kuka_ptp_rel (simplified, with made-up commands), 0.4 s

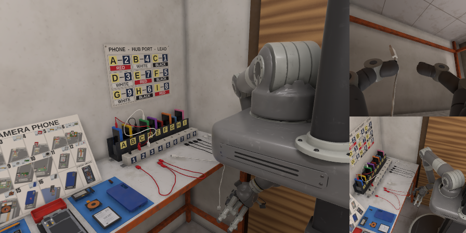R joints 49 96 -16 100 -46 -73 -82, 342 -234 565, 61 28 -74, -42 91 0, 28, tips 0 -26 158, 30 125 157, 0 24 160, -30 124 157. Torso joints 840. Base. Camera -108 535 1267, 68 -68 -27, -72 -70 -4

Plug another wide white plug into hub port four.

PTP_REL {A1 -1.29, A2 1.30, A3 -0.27, A4 -1.17, A5 3.14, A6 -1.06, A7 -7.24}
GRIP(27.8)
